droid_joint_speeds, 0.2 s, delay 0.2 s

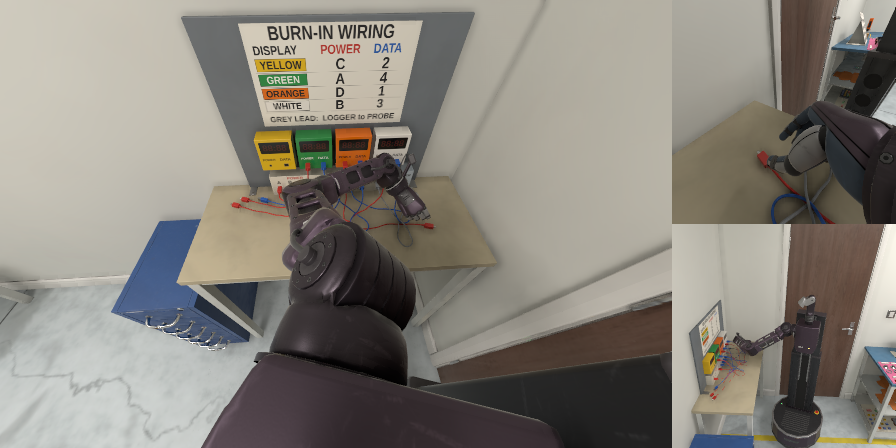R joints 45 45 124 77 -112 -69 135, -107 -581 82, -56 -31 -77, -48 87 0, 15, tips 13 20 105, 13 59 106, 5 37 63, -8 34 56, -18 33 50. Torso joints 695. Base. Head -78 52. Camera 65 -77 609, 13 -60 -79, -98 -21 0

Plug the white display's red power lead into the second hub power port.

[-0.13, -0.01, 0.11, -0.17, 0.02, -0.01, 0.13, 0.81, 0.000, 0.000, 0.000, 0.000, 0.000, 0.000, 0.000, 0.000, 0.000, 0.000, 0.000, 0.000, 0.000, 0.000, 0.000, 0.000, 0.000, 0.000, 0.00, 0.00, 0.00]
